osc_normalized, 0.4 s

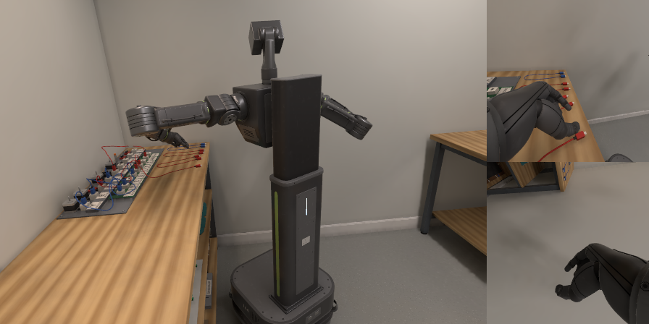R 344 -496 138, 51 -52 -68, 78 61 12, 17, tips 13 19 104, 13 60 105, 5 36 62, -8 34 55, -18 33 50. L 381 257 122, -27 -64 -72, -92 39 0, 14, tips 12 -21 104, 13 -58 105, 5 -36 62, -8 -34 55, -18 -33 50. Base. Camera -891 760 526, 78 -51 -36, -56 -83 -6

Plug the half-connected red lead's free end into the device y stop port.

[0.002, 0.000, -0.001, 0.000, 0.000, 0.000, 0.60, 0.000, 0.000, 0.000, 0.000, 0.000, 0.000, 0.000, 0.000, 0.000, 0.000, 0.000, 0.000, 0.000, 0.000, 0.000, 0.031, 0.001, -0.349, 0.000, 0.000, 0.000, 0.66, 0.000, 0.000, 0.000, 0.000, 0.000, 0.000, 0.000, 0.000, 0.000, 0.000, 0.000, 0.000, 0.000, 0.000, 0.000, 0.000, 0.000, 0.000]
